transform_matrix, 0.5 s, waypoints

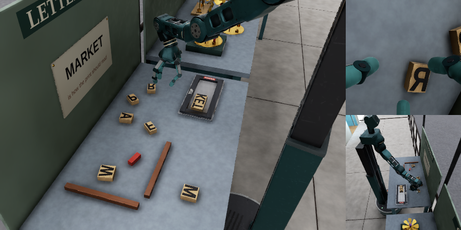R 503 -142 915, 10 37 -92, 96 21 19, 69, tips 0 -42 153, 37 21 152, -37 21 152. Base. Camera -52 845 1674, 34 -68 -65, -88 -48 4
matrix: -0.264 0.959 0.103 0.503 0.906 0.210 0.368 -0.142 0.331 0.191 -0.924 0.915; gripper: 0.069; thumb: 0.000 -0.042 0.153; index: 0.037 0.021 0.152; middle: -0.037 0.021 0.152
base: 0.000 0.000 0.000

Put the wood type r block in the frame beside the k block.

matrix: 0.348 0.793 0.500 0.556 0.791 -0.535 0.298 -0.118 0.504 0.292 -0.813 0.912; thumb: 0.000 -0.043 0.153
